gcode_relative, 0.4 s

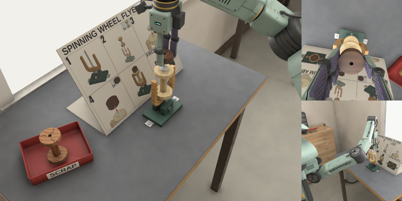R 765 -80 241, -1 0 -100, -9 100 0, 46. Base. Camera 409 510 763, 40 -58 -72, -83 -56 -1

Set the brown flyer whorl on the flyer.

G91 G1 X1.1 Y-0.2 Z-5.8 A0.0 B0.0 C0.0 S38.0
